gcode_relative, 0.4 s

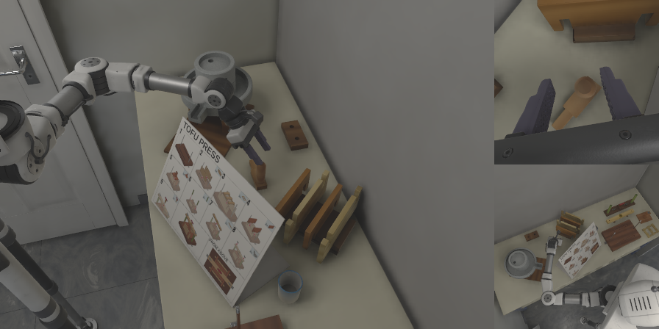R 788 -213 141, 23 -52 -82, -92 -39 -1, 51. Base. Camera 206 -776 1020, 45 48 -75, 73 -68 0

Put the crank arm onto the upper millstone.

G91 G1 X-2.0 Y-4.4 Z-9.1 A-0.1 B-0.2 C-3.2 S50.5
